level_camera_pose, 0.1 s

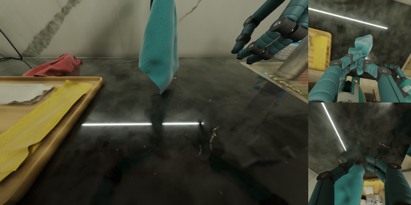R 184 60 226, -33 94 6, -17 0 -99, 30, tips 0 -24 145, 12 23 146, -12 23 146. L 13 -82 321, 1 100 1, 98 -1 18, 0, tips 0 4 145, 12 -6 148, -12 -10 146. Base. Head 0 42. Camera 1053, 0 67 74, 100 0 0
R546515307467594506483500401030t500500500i500500500m500500500 L503480330501600501598499518000t500500500i500500500m500500500 B500500500 E500500

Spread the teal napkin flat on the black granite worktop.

L503480330501600501596499529000t500480488i500520489m500514494
